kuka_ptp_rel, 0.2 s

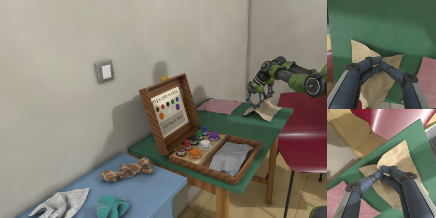R joints 11 11 98 -12 -70 -163, 583 -342 856, 0 0 -100, -88 47 0, 0, tips 0 -5 143, 12 6 145, -12 3 145. L joints -40 32 66 -31 -71 -129, 592 -143 855, 0 0 -100, 99 14 0, 0, tips 0 4 142, 12 -7 144, -12 -6 144. Torso joints 625. Base. Camera 185 1164 1357, 61 -71 -34, -78 -62 -10

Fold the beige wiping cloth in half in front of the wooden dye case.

R: PTP_REL {A1 -0.52, A2 0.35, A3 1.69, A4 -0.82, A5 -2.06, A6 0.26}
R: GRIP(0.4)
L: PTP_REL {A1 0.10, A2 -0.24, A3 2.60, A4 0.40, A5 -2.00, A6 -1.33}
